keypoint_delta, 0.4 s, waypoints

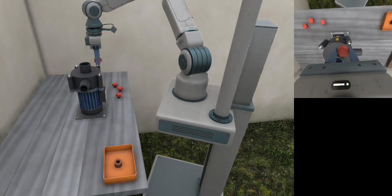R -231 334 883, 0 100 0, 21 0 -98, 36. Base. Camera 1401, 1 52 85, 100 -2 0

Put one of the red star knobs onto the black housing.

R505516474490500487508500513 B500500500
